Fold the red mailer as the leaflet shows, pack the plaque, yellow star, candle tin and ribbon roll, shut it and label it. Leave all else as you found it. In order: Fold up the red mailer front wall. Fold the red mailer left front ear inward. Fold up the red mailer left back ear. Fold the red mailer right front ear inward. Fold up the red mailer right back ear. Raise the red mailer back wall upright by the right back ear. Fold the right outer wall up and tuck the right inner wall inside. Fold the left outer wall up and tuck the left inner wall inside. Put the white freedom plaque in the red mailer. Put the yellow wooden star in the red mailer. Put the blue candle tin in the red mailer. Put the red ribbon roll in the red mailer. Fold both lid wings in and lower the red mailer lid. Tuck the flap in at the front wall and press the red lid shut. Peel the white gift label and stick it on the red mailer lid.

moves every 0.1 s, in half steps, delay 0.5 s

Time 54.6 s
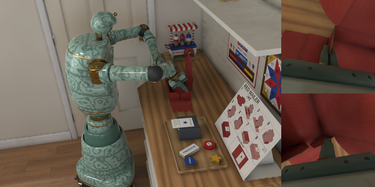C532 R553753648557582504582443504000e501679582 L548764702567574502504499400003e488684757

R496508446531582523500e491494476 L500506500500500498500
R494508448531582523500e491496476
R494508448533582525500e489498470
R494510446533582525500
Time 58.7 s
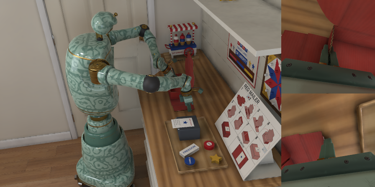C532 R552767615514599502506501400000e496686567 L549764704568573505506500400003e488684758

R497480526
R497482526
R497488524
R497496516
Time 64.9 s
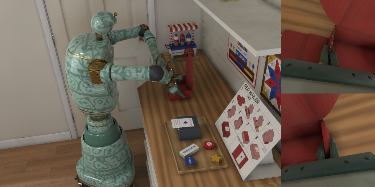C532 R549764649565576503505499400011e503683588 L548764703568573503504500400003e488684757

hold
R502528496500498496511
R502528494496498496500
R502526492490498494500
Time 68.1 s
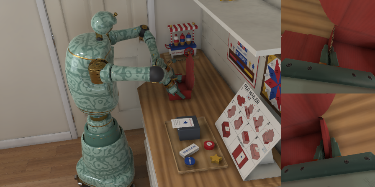C532 R548764650564577503504500400017e503684588 L548764703570571503505500400003e488685758

hold
hold
R500508502500500500504e500500502 L496516502500500502504
R500514502e502504508 L496516504500500502512
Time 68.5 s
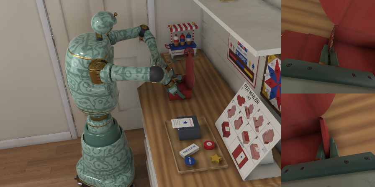C532 R548764650564577502504500400010e503683588 L548764703569573503505500400003e488685757

R500520502 L496512504
R500528502 L500506504
R500532502
R500536502504500500500
R502536502
L500506502500500498500
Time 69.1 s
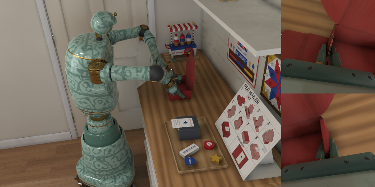C532 R548764650564577501504499400009e503683589 L548764703568573503505500400015e488685757

R502532502
hold
hold
L502508502
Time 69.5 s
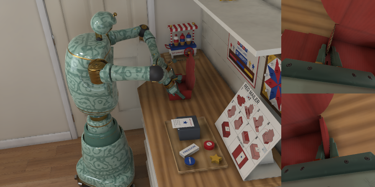C532 R548765649564577501504498400010e503683589 L548764703567574504505500400015e488685757

R502530500500498496512
R502530500496498496500
R502530498490498494500
R504528496488500492500
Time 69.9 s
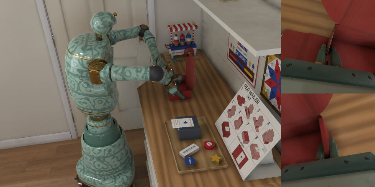C532 R548765650563578501503499400010e503684589 L548764703568574504505500400015e488685757

R504526496490500492500
hold
R504526498496502490500
hold
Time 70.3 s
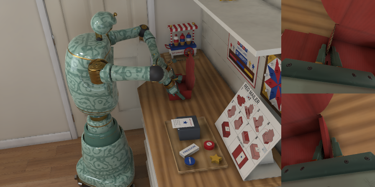C532 R548766650562579501504498400022e503683589 L548764703567574504505500400015e488685757

hold
R504520502508502492478 L504506502500500504520
R504514504516502491500 L500498502500500508500
R504512502512502492500 L480464499500500506500e494462508
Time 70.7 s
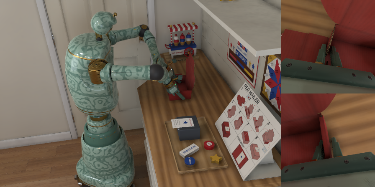C532 R548766649561579497505492400022e504683591 L548764703568574504505500400015e488685757

L458430501498500504500e485440522
L455422519498500512500
L467438543499500526465
L494464570497500544500
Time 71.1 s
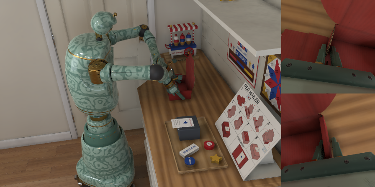C532 R548766649561579499505495400022e503683590 L548765703566575504505500400022e488685757

L515488592496500554500
L523504599494500554500
L521516597494500548500
L517536590495502534500
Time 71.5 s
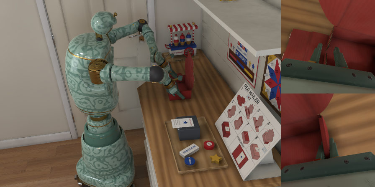C532 R548766650562579503505499400009e503684588 L541753705562579503505500400035e485674762

L515552582497502518500
L510552564500500508500
L505538542
L503520520
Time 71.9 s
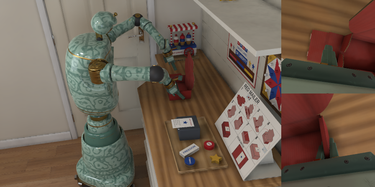C532 R548766650562579502505499400009e503684588 L542749722531595501505499400000e479668769

hold
L502502500
hold
L500504500
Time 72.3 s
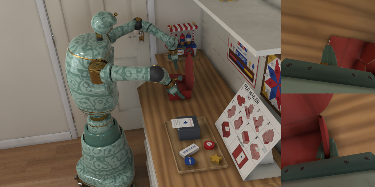C532 R548766650562579502505499400009e503684588 L545758740514599498505497400000e478676772

L498522498
L498538498
L500538494
L502526490
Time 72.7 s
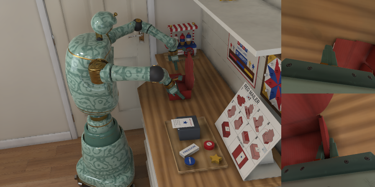C532 R548766650562579502505499400009e503684588 L545761742514599498505497400000e478678773

L501512484
L501508478
L501506474
L501506474
